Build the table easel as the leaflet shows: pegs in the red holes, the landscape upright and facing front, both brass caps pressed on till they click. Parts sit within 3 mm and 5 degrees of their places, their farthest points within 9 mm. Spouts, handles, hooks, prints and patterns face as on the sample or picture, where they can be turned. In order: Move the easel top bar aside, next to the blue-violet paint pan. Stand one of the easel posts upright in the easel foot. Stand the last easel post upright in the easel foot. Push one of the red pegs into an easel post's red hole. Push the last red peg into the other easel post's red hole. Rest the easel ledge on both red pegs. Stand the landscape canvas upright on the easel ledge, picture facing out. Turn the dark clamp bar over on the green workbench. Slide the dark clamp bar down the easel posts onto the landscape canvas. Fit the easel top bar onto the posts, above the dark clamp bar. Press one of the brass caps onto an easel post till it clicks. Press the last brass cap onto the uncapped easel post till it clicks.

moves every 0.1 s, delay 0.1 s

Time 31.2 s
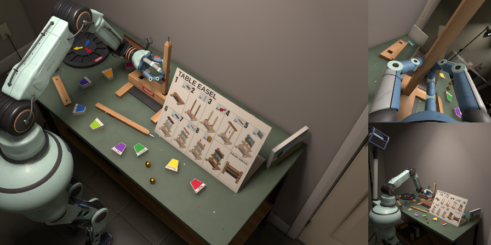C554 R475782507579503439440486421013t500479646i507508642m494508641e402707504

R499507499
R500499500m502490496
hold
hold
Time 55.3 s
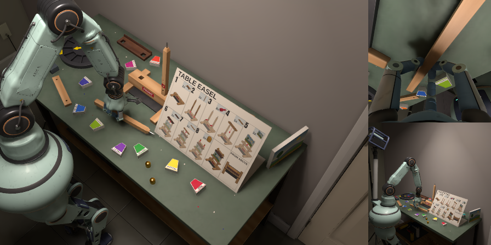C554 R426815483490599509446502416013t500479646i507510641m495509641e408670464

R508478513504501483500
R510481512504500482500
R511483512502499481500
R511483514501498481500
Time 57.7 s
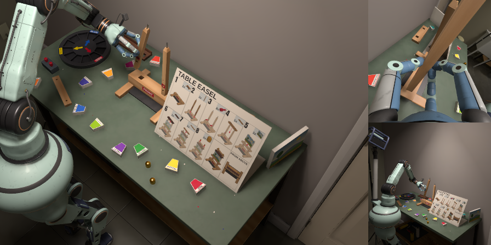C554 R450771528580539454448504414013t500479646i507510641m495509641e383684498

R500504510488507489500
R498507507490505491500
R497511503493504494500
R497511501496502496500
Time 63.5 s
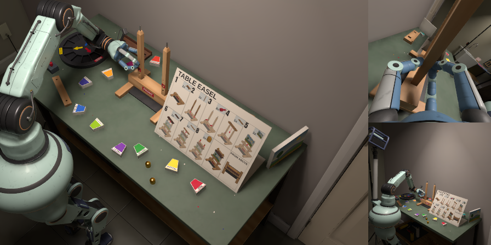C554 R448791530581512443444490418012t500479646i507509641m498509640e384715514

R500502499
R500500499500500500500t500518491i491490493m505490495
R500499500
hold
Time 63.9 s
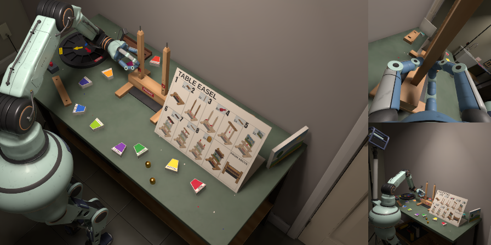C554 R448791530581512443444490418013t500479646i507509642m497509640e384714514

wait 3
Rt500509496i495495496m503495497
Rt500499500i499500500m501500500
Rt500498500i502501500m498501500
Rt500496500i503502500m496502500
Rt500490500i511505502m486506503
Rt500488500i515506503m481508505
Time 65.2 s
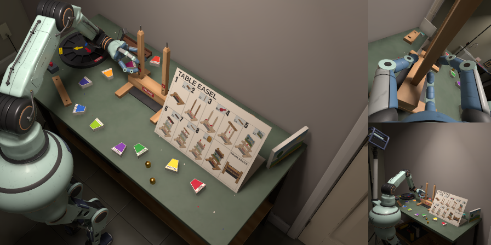C554 R448791530581512443444490418048t500465646i526516645m475516646e384714514

Ri502500501
hold
hold
R491499506t500511500i491495500m509494500
R482498512t500505499i493496498m507496498
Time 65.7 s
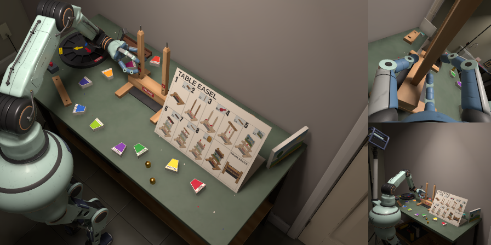C554 R447791530581512443444490418051t500467646i529517647m471517647e384714514

R480499515502495503500t500503500i496498500m503498500
R481500514505490507500t500502500i498499500m502499500
R484500510507487510500t500510497i489494496m510494496
R487501507507487511500t500503500i497498500m503498500
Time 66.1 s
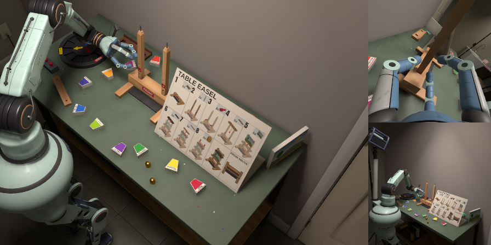C554 R439791537585520452453491412037t500474646i522513646m478513646e378711515

R487502506507487511500t500505499i493496498m506496498
R486503505507486510500t500510496i487492494m513492494
R485503503507486511500t500501500i499499500m501500500
R484503502507486512500t500495502i507504503m494504503
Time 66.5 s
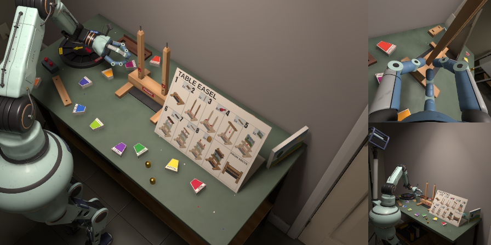C554 R433792540589538474474494404011t500484643i511506642m489506642e374697509

R483503501507487511500
R482504501507486511500t500497502
R483504501507486511500m498501501
R483504501507486511500
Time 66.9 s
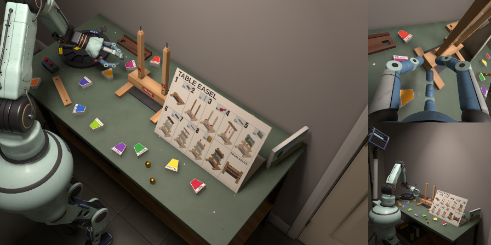C554 R425794541584554497495502400030t500477646i520511646m481511646e371685502

R483504502507486511500
R482503503507486511500
R481503503506485511500
R481504504505485511500
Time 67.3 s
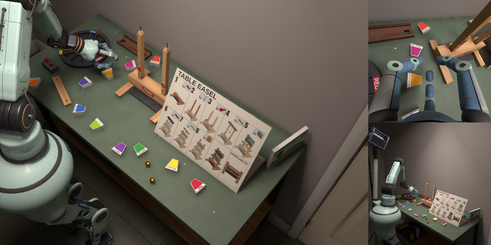C554 R417796542572566520515512402030t500477647i520511646m480512646e371676494

R479504505505485511500
R478503506505485511500
R474503507505485511500
R470503507504485511500
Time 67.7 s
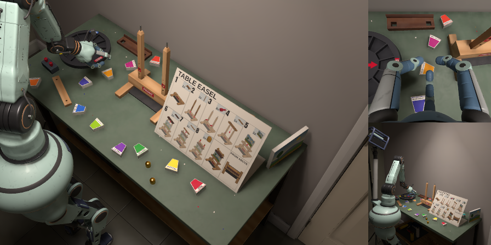C554 R407798545554575539534523409030t500477647i520511646m480512646e371671489

R466502508503484511500
R463502508502484511500
R460502510499485512500
R458503512497486513500
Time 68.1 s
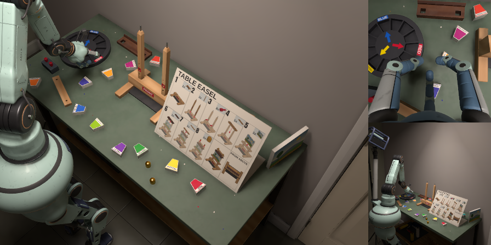C554 R391800548531580551549533419030t500477647i520511646m480512646e371668485

R461504513495488513500
R464505514492489513500
R472504513491492510500
R479502511491494508500
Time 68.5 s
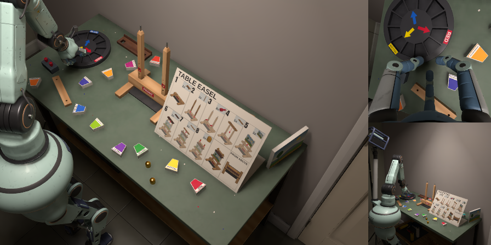C554 R374802553507588546556535425030t500477647i520511646m480512646e369668485

R479500511492495507500
R473499512490494507500
R465499513487493506500
R459499513485492504500
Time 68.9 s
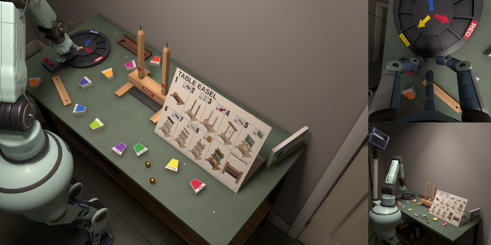C554 R363803557494594532559529425030t500477647i520511646m480512646e367670488

R454499511484491502500
R454499508484492499500
R456500506486494495500
R465505505490495493500
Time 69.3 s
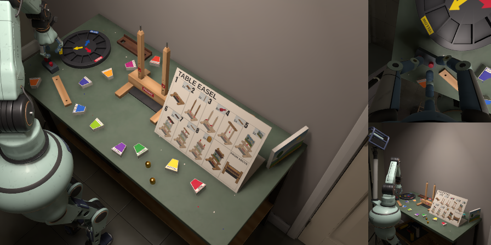C554 R343802560492599508568511427030t500477647i520511646m480512646e359676495

R477511503494497494500
R488510501497499496500
R496505500
hold
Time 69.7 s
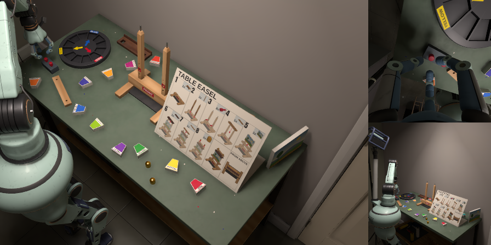C554 R335806561500600500571499429030t500477647i520511646m480512646e350682500

hold
hold
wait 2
R502506500500499500500
R503511499
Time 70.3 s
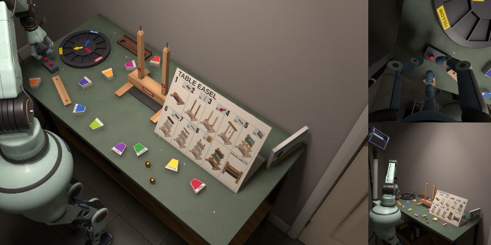C554 R335806561500600500571500429030t500477647i520511646m480512646e350682501

R502514499
R501514500
R501513500
R501510500
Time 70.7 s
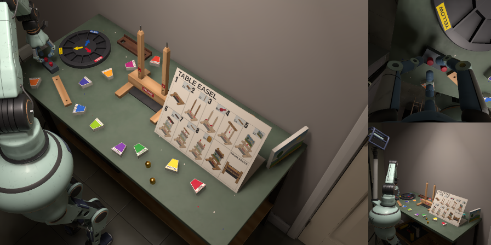C554 R336811561500600500572500430030t500477647i520511646m480512646e350685503

R500506500
hold
hold
hold
Rt500512500i490495500m510494500
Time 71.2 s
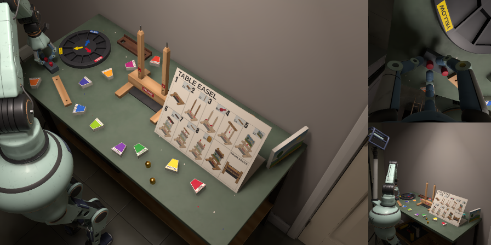C554 R336814561500600500571500430030t500477647i520511646m480512646e350687504

hold
Rt500503500i495497500m505497500
Rt500506497i492495496m508495496
Rt500511494i487492492m514492492
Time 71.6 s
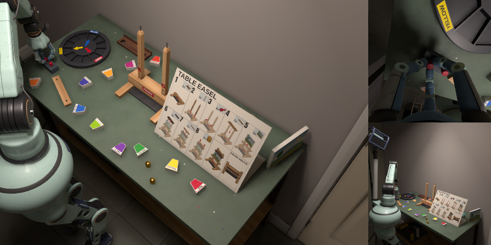C554 R336814561500600500571500430014t500486647i513508647m487507647e350687504

Rt500515493i482490489m518490489
Rt500515492i481489488m519489488
hold
Rm518490488
Ri482490488
hold
R500494500
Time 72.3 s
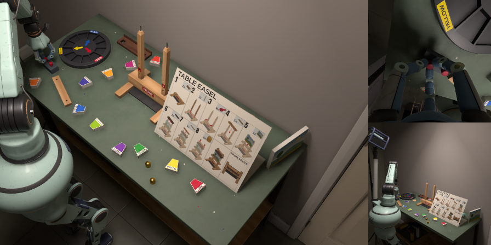C554 R336814561500600500571500430010t500488646i512507646m489506646e350687504

R500483500
R509476501503499500500
R524475503508498501500
R538479503512497501500
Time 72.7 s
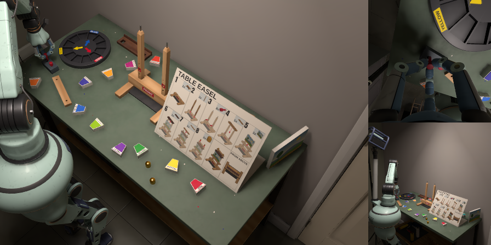C554 R339807561500600503572502431010t500488646i512507646m489506646e351683501

R548485500515496500500
R552491494517496499500
R553495487518496498500
R551498479517496496500
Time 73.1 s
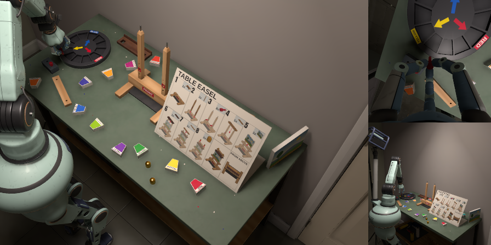C554 R359801561498596527576519438010t500488646i512507646m489506646e362673492

R548501473514497495500
R545503470512497495500
R545504469511498494500
R547504468510499493500
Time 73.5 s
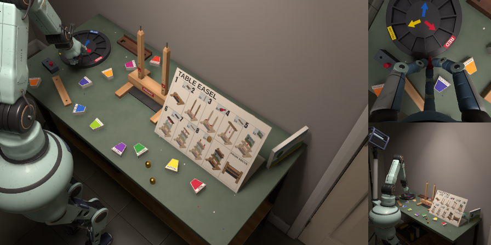C554 R380801550502589546580526447010t500488646i512507646m489506646e372667484

R546503469509498493500
R546503470508497493500
R547503470508497494500
R546502470508497495500
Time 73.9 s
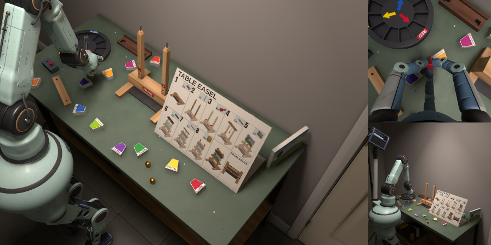C554 R400802537508581558585525453010t500488646i512507646m489506646e384667479

R544502469507496495500
R542501468507496495500m519491488
R541499466507497494500
R540498464508498493500
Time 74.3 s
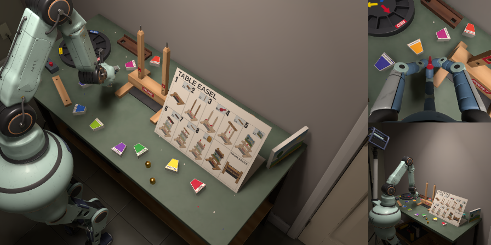C554 R419802523510572568589524462010t500488646i512507646m489506646e401670473

R539497463509499493500
R538496464511502492500
R535494469513504490500
R531494475513506489500
